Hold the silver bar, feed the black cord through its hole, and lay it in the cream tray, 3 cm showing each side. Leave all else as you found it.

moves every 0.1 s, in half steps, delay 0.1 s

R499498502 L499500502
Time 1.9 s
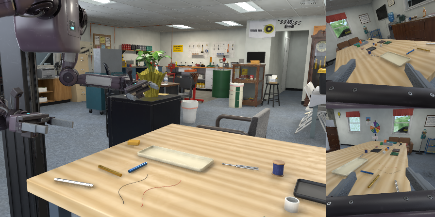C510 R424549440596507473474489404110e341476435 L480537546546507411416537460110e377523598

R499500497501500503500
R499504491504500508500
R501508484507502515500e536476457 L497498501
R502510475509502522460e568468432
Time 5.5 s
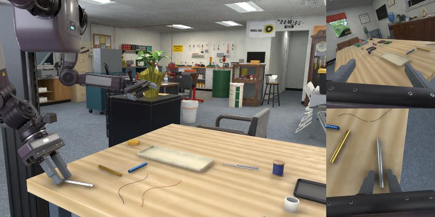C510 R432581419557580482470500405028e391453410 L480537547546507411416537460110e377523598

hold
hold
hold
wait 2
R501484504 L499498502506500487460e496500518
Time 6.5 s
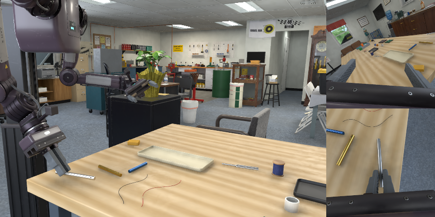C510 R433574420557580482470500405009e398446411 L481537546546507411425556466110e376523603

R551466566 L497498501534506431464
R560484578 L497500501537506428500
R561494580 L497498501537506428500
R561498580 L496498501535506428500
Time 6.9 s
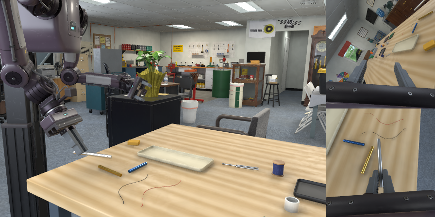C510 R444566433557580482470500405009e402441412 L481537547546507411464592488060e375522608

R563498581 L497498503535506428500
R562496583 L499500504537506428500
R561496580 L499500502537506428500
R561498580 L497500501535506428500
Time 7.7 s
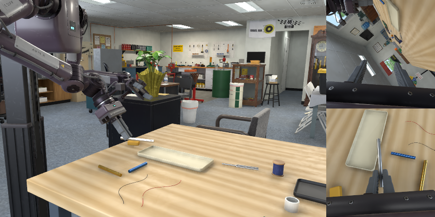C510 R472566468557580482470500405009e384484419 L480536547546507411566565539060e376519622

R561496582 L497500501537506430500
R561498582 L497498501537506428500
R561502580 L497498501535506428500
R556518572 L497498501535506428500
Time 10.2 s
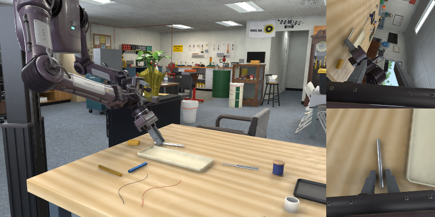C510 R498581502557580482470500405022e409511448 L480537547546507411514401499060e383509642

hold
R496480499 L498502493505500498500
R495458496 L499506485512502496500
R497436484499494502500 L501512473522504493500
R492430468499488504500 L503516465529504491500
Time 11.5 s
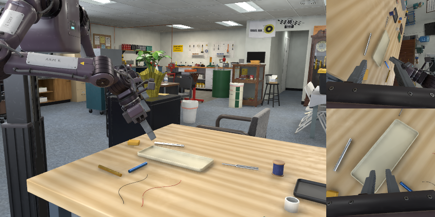C510 R491565467551586504514496401022e384500432 L483547528544546422496415448060e398513635

R476494405499464510500e504448459 L502520465534504488500
R476496405497464509500e510448463 L503520465534506488500
R476502405497464509500e517454470 L505518466534506488500
R476510405499464510500 L505518466533504490500
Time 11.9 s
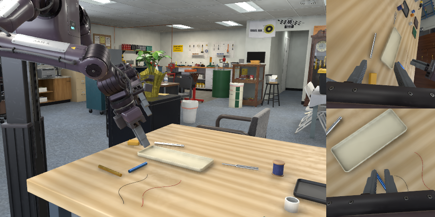C510 R485564442540590517545497411016e384488422 L485552518546563437486435425060e406515627

R478512410499466508500 L505518466533504490500
R477512418497470508500 L505516466534504488500
R481510438498478506500 L505516468536504489500
R486504459499486504500 L505516468536506489500
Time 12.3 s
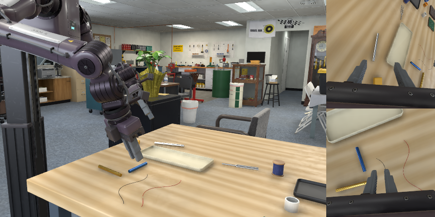C510 R481568423530592525565500424016e390480417 L486557510549573453479458412060e415516617

R492500480497492501500 L505516466534506488500
R495498496 L505516468532504488500
L504514470531504490500
L503510472529504491500
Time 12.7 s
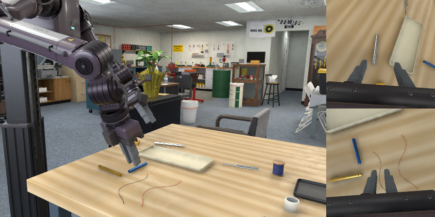C510 R480568419527593526569500428016e392478416 L488561502554579471473484405060e427512606

L501508477522504493500
L500504487514502496500
L499500497507500498500
L497498501
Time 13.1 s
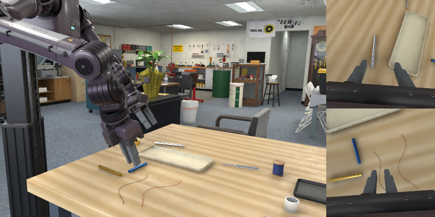C510 R480568419527593526569500428016e392478416 L489562498557580482470500405060e433509595

hold
hold
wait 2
R497498503
R496496505 L499498504
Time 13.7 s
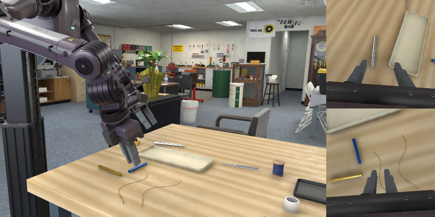C510 R480568419527593526569500428016e392478416 L489562498558580482470500405060e433508595

hold
R497496503500500500500
hold
hold
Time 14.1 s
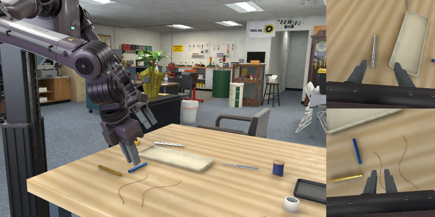C510 R480568419527593526569500428016e392478416 L489562498557580482470500405060e433508595

R499504504497498501500 L507508504500500500468
R503510510496496505500 L516520508
R508516513493492508500 L530534512499500497500
R514522515490490509500 L537546517
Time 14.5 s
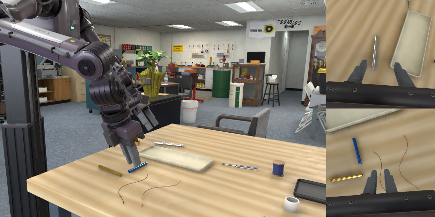C510 R480569420525594525570500429016e394479417 L491565499557580482470500405060e433508595

R515526518488490511500 L533550515e500500487
R514528520488490511500 L524546510499502497500e497502484
R509528516489490507500 L510536508
R505528510494494504500 L501526504
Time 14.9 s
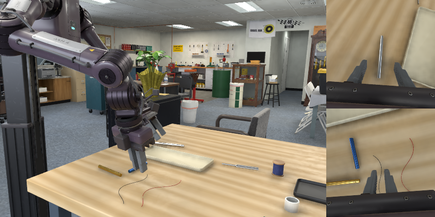C510 R484576423516597519575500434016e403485421 L499576501558579482470500405055e434508593

R500522506497498503500 L497518503
R499516504 L497514501
R497512501 L497506501
R497510501
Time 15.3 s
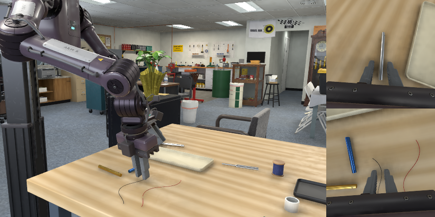C510 R485581424513598516577500437016e407488424 L499581502559579482470500405028e434508592

hold
hold
hold
L497498501500500500472
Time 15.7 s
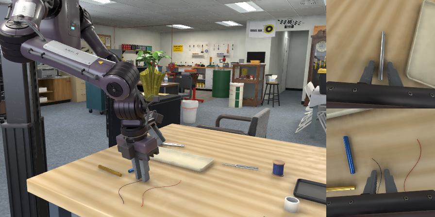C510 R485582424513598516577500437016e407488424 L499581502559579482470500405028e434508592

hold
hold
hold
hold
hold
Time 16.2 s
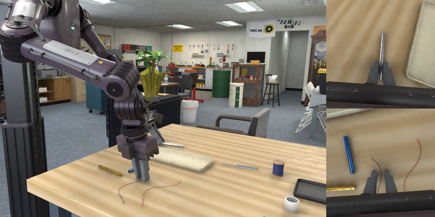C510 R485582424513598516577500437016e407488424 L499581502559579482470500405009e434508591

hold
hold
R497500503500500500497
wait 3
R497500503500500500497
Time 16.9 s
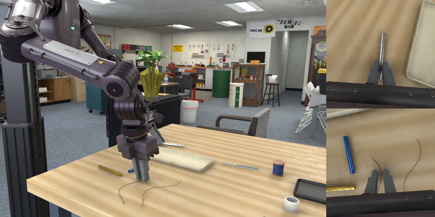C510 R485582424513598516577500437013e407488424 L499581502559579482470500405009e434508591

hold
R497500503500500500497
hold
R494500504500500500497
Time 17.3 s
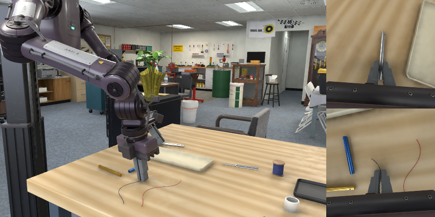C510 R485582424513598516577500437003e407488424 L499581502559579482470500405009e434508592

hold
hold
R497500503
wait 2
R497484503 L499488502
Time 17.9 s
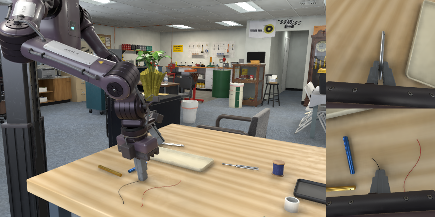C510 R485582424513598516577500437000e407488424 L499581502559579482470500405009e434508592

R498464506 L499478502
R511450517502502501500 L499464504
R524446534504506501500e522488499 L496458505503502499500
R535452546504510501500e535484502 L492464510510508495500
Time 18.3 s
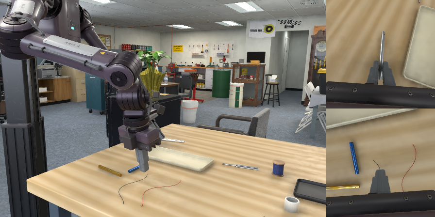C510 R487575427513598517577501436000e407486423 L499575502559579482469501405009e434508593

R539460552503510503500e542484506 L489476513516512491500
R537464557505510504500e545492511 L488484515516514491500
R534466560505512504500e542496514 L488488517516514491500
R528470565505514504500e538492513 L486490516518514489500
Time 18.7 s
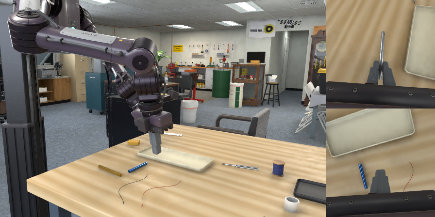C510 R496567438512597519571505430000e414483423 L497571504562577485461513409009e437506597

R520474570505514504500e536492512 L487490514517514489500
R513478574505514504500e530498512 L487490514516514491500
R506484576507514504500e525500513 L486490516518514491500
R499490578507514504500e521500512 L486490516518514491500
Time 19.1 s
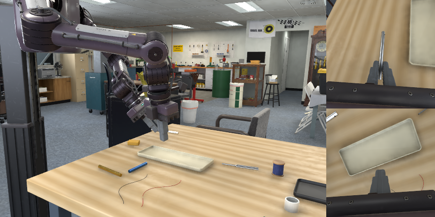C510 R500562454511597521563510423000e421482425 L494569507566574488453528416009e440503599

R492494578507516504500e518500510 L488490515516516491500
R486500578507516504500e511506510 L487490514516516491500
R480504576505514504500 L487488513516514491500
R477504574505514504500 L487490513516512491500
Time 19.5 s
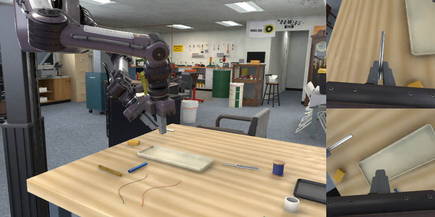C510 R498561471510596525552517417000e424482427 L492567510570571489446542427009e444499602

R477504573507514504500 L489492509513510492500
R482504559505512504500 L490494503508506494500
R484504545503510503500 L489496496
R487502532503506503500 L487496494
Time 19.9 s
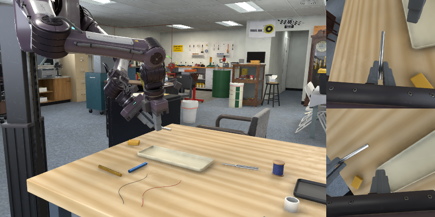C510 R494563485509596528543521412000e424486430 L490566511573568490444551434009e446496601

R490500522502504501500 L488496492500500500500
R495500513
hold
hold
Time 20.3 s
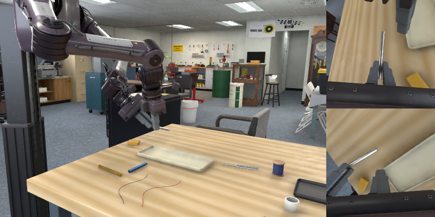C510 R493563488509595529541522411000e424487431 L488565510573568490444551434009e446496600

hold
hold
R494498487501498498516
R488500466499494497500
R485504446496490494500
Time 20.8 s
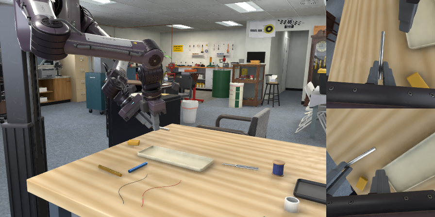C510 R493563486510595529542522412000e423487430 L488565510573568490444551434009e446496600

R482506428496488492500
R480506417496488492500
R478508410494486492500
R479508408495484490500
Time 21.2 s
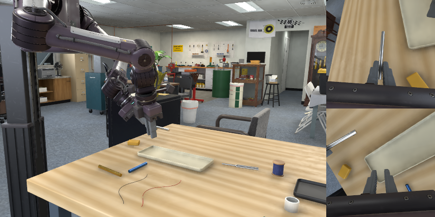C510 R489565469512596527551517416016e416481423 L488565510573568490444551434009e446496600

R479506408495484490500
R477506407494486492500
R476508409494486492500
R476508409495484490500
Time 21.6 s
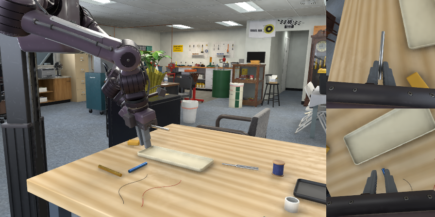C510 R485567448516596525562510422016e407473417 L488565510573568490444551434009e446496600

R478506410495486490500
R480504417494488492500
R483504426494488494500
R487504447496490494500
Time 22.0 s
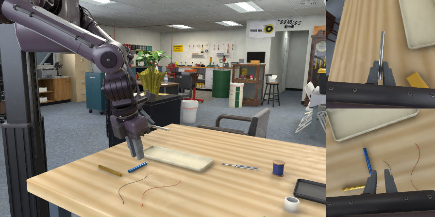C510 R481569429520595523570503429016e402466413 L488565510573568490444551434009e446496600

R489502464499494496500
R493500483499498497500
hold
hold
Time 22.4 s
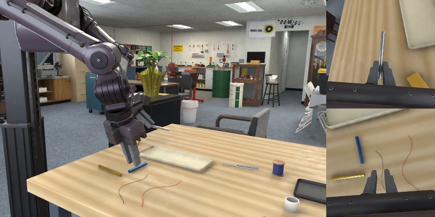C510 R479570422521595523573500432016e401464413 L488565510573568490444551434009e446496600

hold
hold
R504506508497496503500
R511518512491492508500
R520530515485490512500
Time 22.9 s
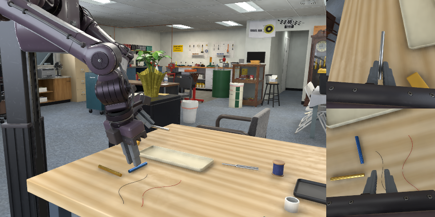C510 R480570422520595522574500433016e401465413 L488565510573568490444551434009e446496600

R524536517485488514500
R516538514488492511500
R506534508492496506500
R497526503
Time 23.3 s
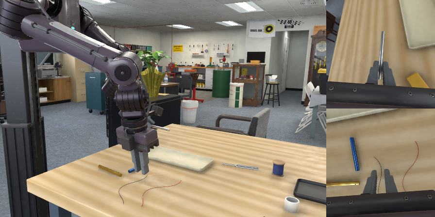C510 R485578425510599514579500438016e411475419 L489565510573568490444551434009e446496600

R497516501
R497508503
hold
hold
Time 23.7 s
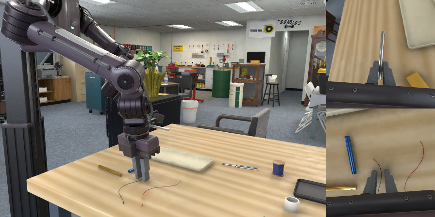C510 R485583425509599512579500439016e413478420 L488565510573568490444551434009e446496600

hold
R497502501500500500497
L497498501
hold
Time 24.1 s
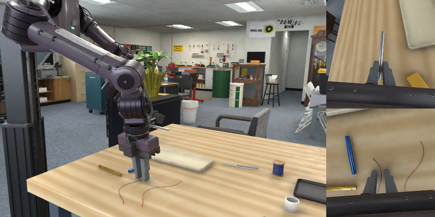C510 R485583425509599512579500439016e413478420 L488565510573568490444551434009e446496600

R497502503501500498497
hold
R497502501500500500497
hold
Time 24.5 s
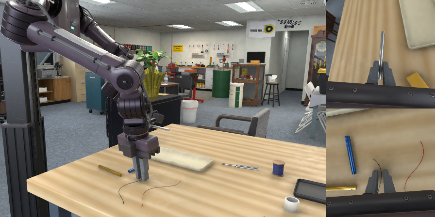C510 R484583425509599512579500439007e413478420 L488565510573568490444551434009e446496600

R499502502500500500497
hold
hold
hold
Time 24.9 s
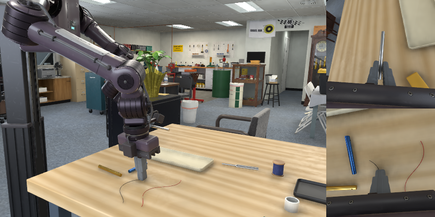C510 R485583425509599512579500439000e413478420 L488565510573568490444551434009e446496600

hold
R499492504
R499484504
R501474503
R501468504
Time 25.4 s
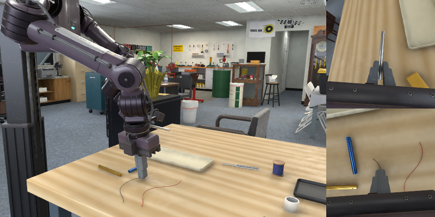C510 R485581425509599512579500439000e413477420 L488565510573568490444551434009e446496600

R500470506
R499478504
R499488504
hold
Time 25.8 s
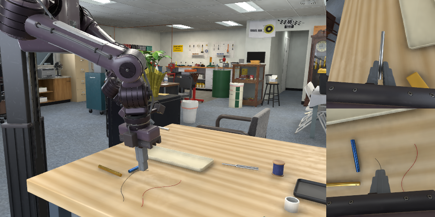C510 R485576426509599512579500439000e412475418 L488565510573568490444551434009e446496600

hold
hold
R507490511503504499500 L498498499500502500500
R518480521503506497500 L498498495501504498500
R529470533504508495500 L498498493501506498500
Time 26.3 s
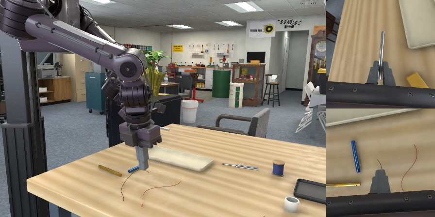C510 R486575427510599513578501438000e412475419 L488565510573568490444551435009e446496600

R538464543506512496500 L499498491500508500500
R540462550508516494500 L500498487500508500500
R536462557510518495500 L499500485500508500500
R527466564511520493500 L497500484500510500500
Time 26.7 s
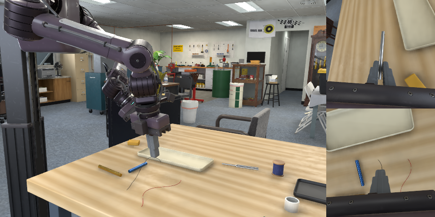C510 R494568435515598517573501431000e414475420 L489565507572568487441551438009e447495599

R518472572511522491500 L497498484500510500500
R504482575513524492500 L498498487500508500500
R493488576514524490500 L498498489500508500500
R483496574514524490500 L498498493500506500500
